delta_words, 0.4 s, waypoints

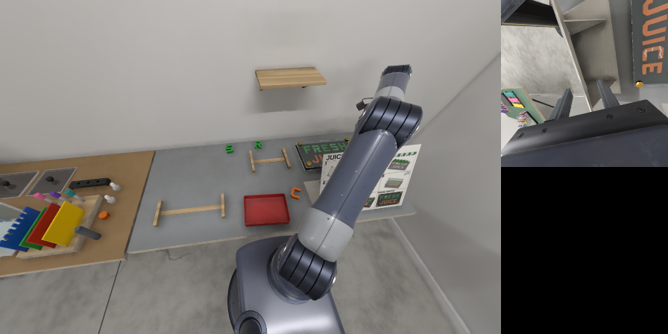R 493 459 485, 6 91 -41, -13 41 90, 50. Base. Head -8 52. Camera 749, 0 79 61, 100 0 0

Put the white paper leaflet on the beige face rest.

R left 1 down 2 near 3 tipnear 1 close 16 B500501500 E500500
